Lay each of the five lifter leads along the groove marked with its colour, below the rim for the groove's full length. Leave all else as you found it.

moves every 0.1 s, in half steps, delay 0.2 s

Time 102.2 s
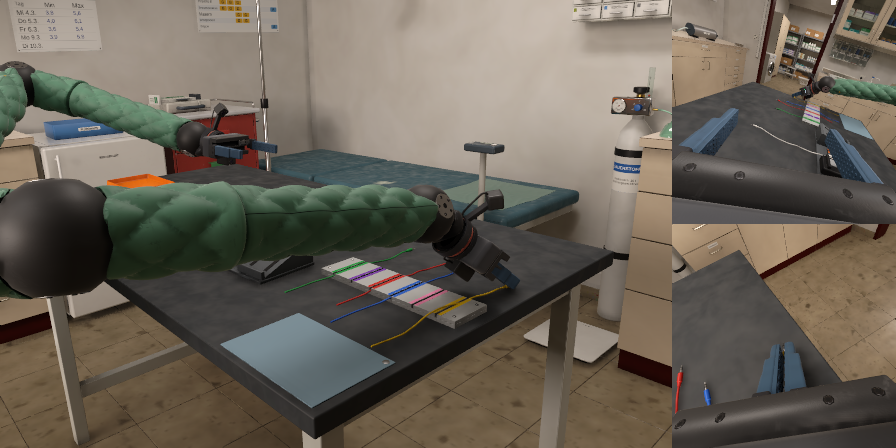C518 R573599467574562524530500405005e430543380 L455559576582507443443495418110e290518630

R496494496
hold
hold
R496496500
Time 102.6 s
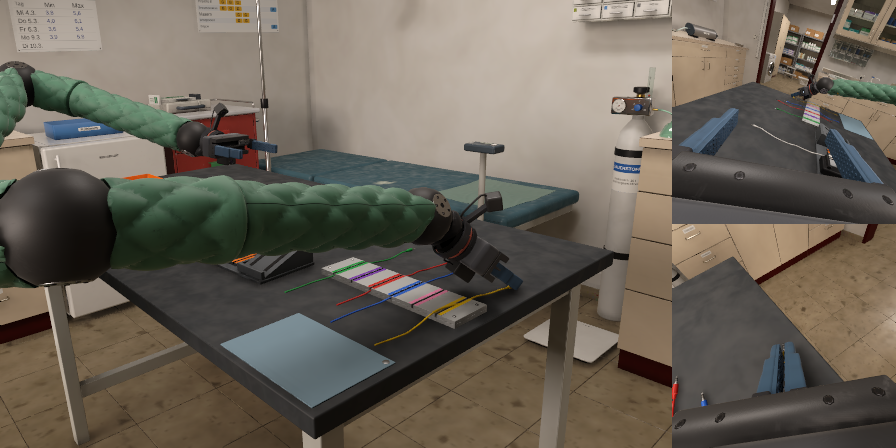C518 R573599467575562522528500404005e430542381 L455559576582507443443495418110e290518630

hold
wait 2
R496496498500500498540
hold
hold
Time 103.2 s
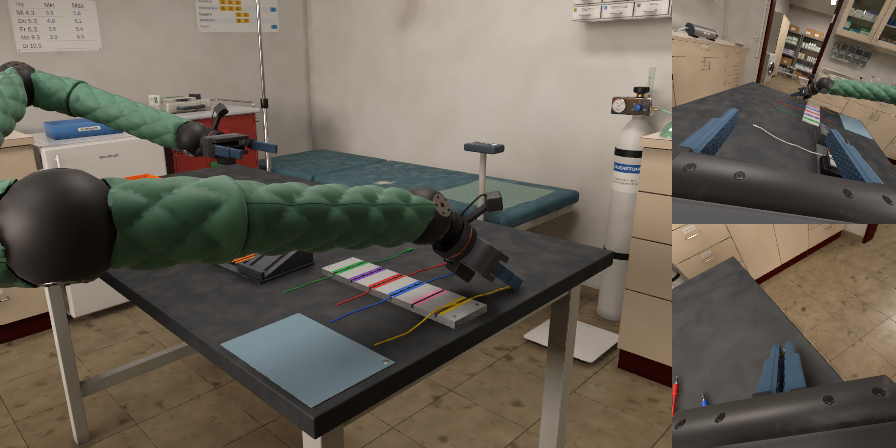C518 R573599467575562522528500404006e430542381 L455559576582507443443495418110e290518630

hold
hold
hold
R496486498
